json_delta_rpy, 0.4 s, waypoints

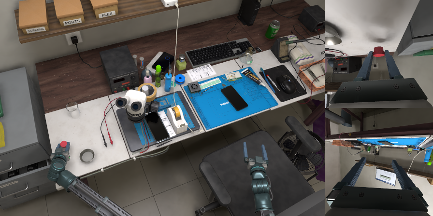R 681 4 958, 95 18 -27, -19 98 0, 80. L 384 930 885, 70 43 -57, -52 85 -1, 35. Camera -30 289 2191, 52 15 -84, 33 -94 3

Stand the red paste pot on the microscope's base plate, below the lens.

{"right": {"position": {"x": 0.2, "y": 0.0, "z": -0.1}, "rotation": {"roll": 0.0, "pitch": 0.1, "yaw": 0.0}}, "left": {"position": {"x": 78.3, "y": -138.8, "z": 13.2}, "rotation": {"roll": 2.2, "pitch": -3.1, "yaw": -28.6}, "grip": 0.39}}
